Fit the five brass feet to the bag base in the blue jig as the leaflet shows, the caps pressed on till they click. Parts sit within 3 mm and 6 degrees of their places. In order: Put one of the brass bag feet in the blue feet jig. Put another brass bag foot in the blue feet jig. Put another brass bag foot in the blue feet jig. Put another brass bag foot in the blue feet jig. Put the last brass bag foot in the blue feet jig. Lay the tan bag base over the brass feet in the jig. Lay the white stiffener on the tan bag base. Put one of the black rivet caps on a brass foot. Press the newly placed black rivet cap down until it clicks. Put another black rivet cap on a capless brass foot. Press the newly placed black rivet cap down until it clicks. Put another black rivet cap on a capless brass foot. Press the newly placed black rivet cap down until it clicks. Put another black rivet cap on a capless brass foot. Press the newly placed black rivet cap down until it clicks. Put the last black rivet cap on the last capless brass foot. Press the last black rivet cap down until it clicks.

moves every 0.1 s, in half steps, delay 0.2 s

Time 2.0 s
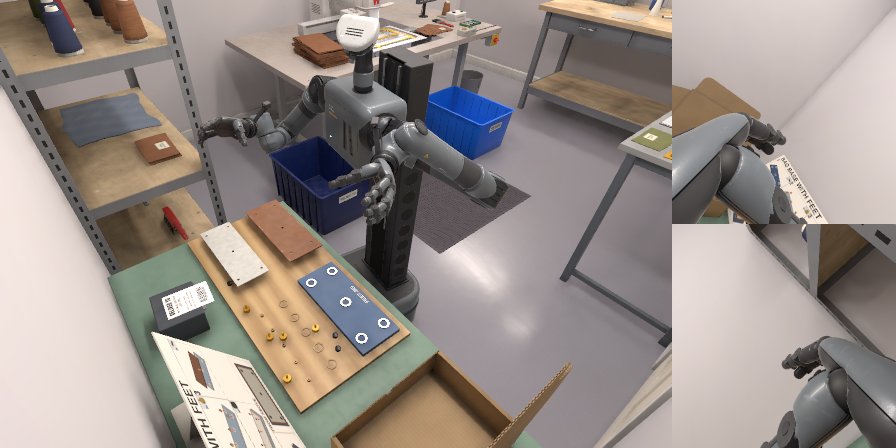C541 R418642509508496400407464494096t517487622i529606624m506607625r482607621e446705629 L505620410417508444446514583096t517513622i529394623m506393625r482393621e605667475

hold
R500494500 L500494500
R500480500e500482500 L500480500e500482500
R500464500e501464502 L500464500e500464500
R501454502e500456500 L501456502e500456500
R501456502e497458499 L501456502e499458498
R500462500e501462502 L500462500e500460500
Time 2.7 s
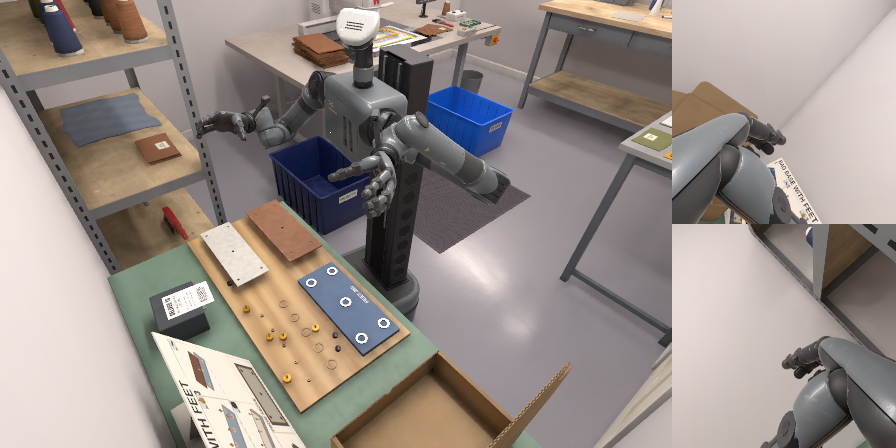C541 R418636509508496400407464494096t517487622i529606624m506607625r482607621e446700629 L505614410417508444446514583096t517513622i529394623m506393625r482393621e605663474

R499476498e505472501 L499476498e502470503
R500492500 L500492500
hold
hold
hold
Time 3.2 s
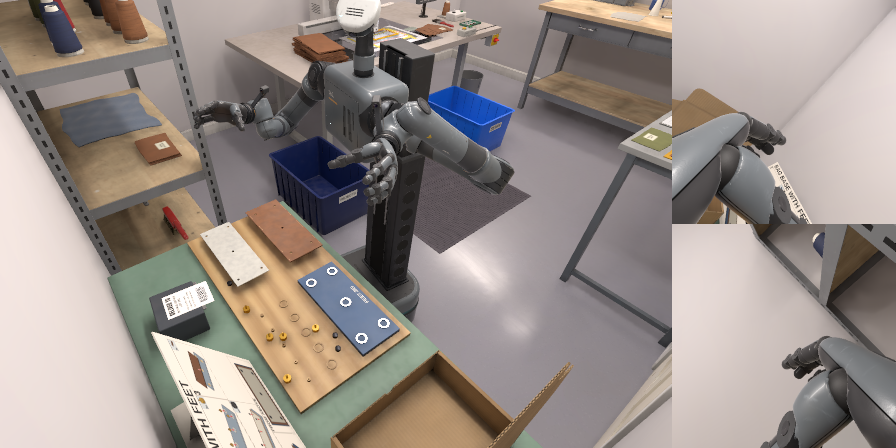C541 R418629509508496400407464494096t517487622i529606624m506607625r482607621e446692629 L506608410417508444446514583096t517513622i529394623m506393625r482393621e605654475

hold
B499500498
B495500492
B490500483
B484500473
L502498503 B478501464
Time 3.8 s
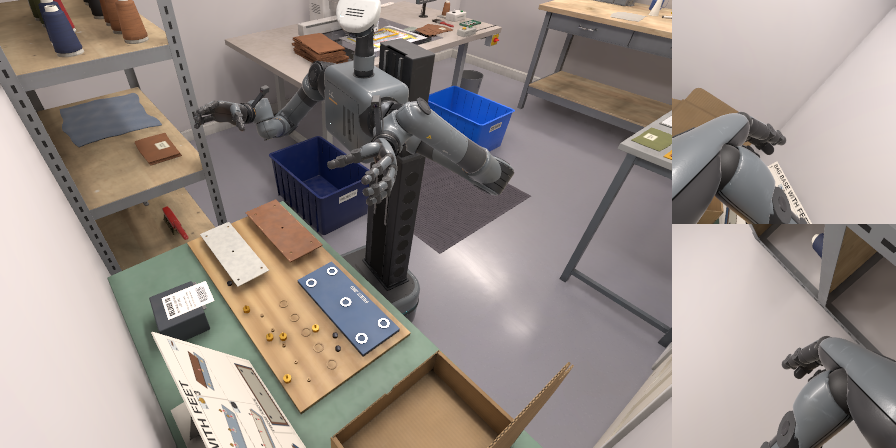C541 R418629511506496400407464495096t517487622i529606624m506607625r482607621e450692632 L504608411417508445447514583096t517513622i529394623m506393625r482393621e605654474

R500498504 L500498504 B473501455
B468502448
B464502443
R504498502 B460502438
B456503432
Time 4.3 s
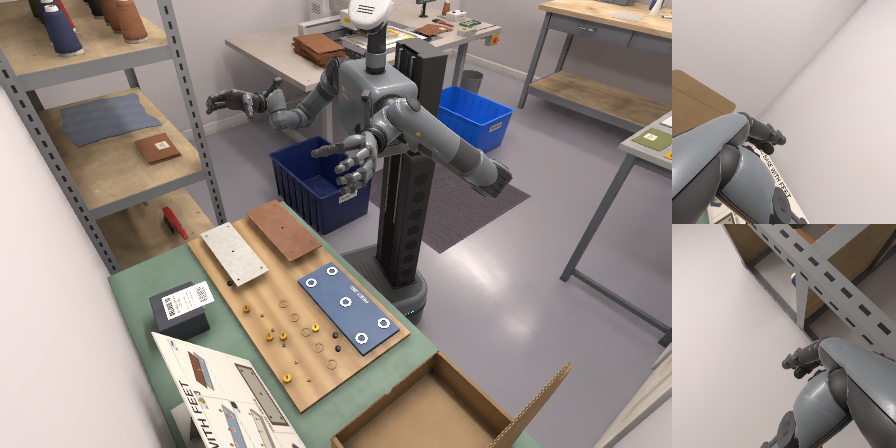C541 R422629533492496400407464509096t517487622i529606624m506607625r482607621e469692647 L493608422410508458459515590096t517513622i529394623m506393625r482393621e602654470

R504498501 L503498500 B454503426
B452504423
R500500500 B451504422
B450504422
L499502497 B450504423
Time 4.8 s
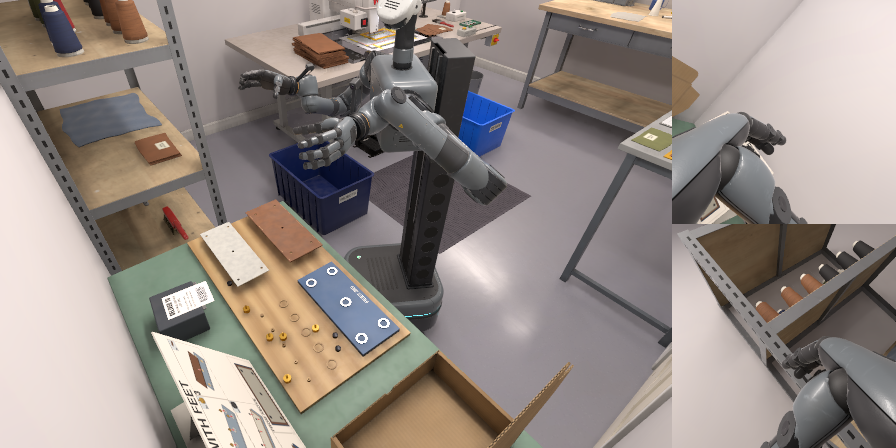C541 R443629577463496407414464536096t517487622i529606623m506607625r482607621e527692673 L477607449401508487488515598096t517513622i529394623m506393625r482393621e594654462

B451504423
B452504424
B454503428
B457503433
B460503437
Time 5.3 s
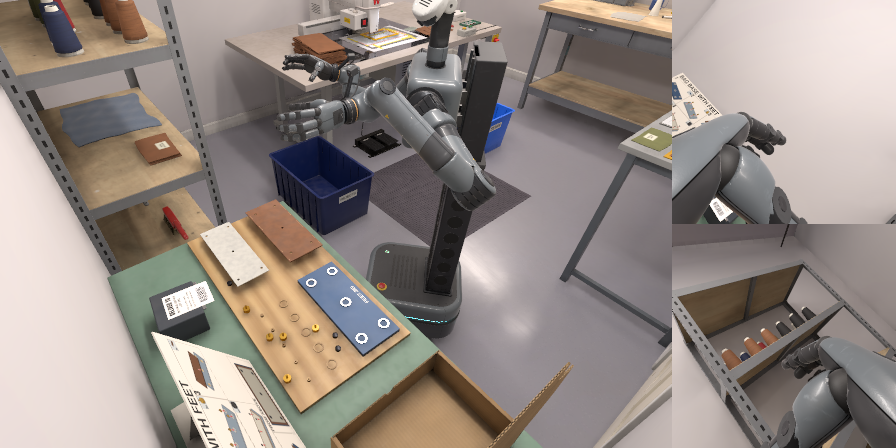C541 R472629610439496421427464558096t517487622i529606623m506607625r482607621e573692679 L470607477401508514515515598096t517513622i529394623m506393625r482393621e587654458

B464503442
L500500500 B469502452
R496502500 B473502460
L498502498 B478501468
L498502498 B484501475
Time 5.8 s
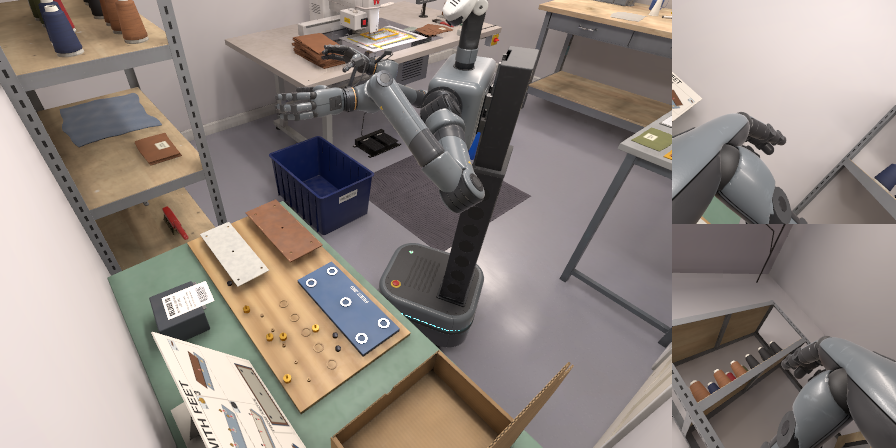C541 R503629630422496437443464573096t517487622i529606623m506607625r482607621e618692674 L470607502407508536537515592096t517513622i529394623m506393625r482393621e579654456

L498500498 B490501484
R494500500 L498500500 B496501491
R494502500 B499501500
B500501507
B500501516
